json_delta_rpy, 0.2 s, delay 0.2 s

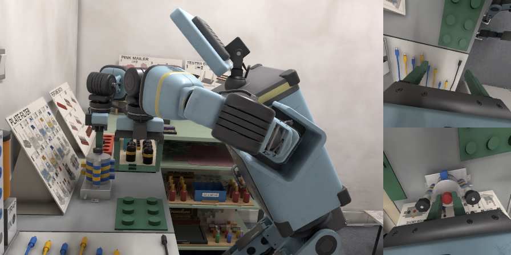R 556 -19 143, 0 0 -100, -5 100 0, 24. L 440 273 186, 0 0 -100, -100 1 0, 88. Base. Camera 467 1206 484, -16 -97 -20, -99 14 9

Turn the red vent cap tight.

{"right": {"position": {"x": 0.0, "y": 0.3, "z": -0.1}, "rotation": {"roll": 0.0, "pitch": -0.2, "yaw": -22.1}, "grip": 0.15}}
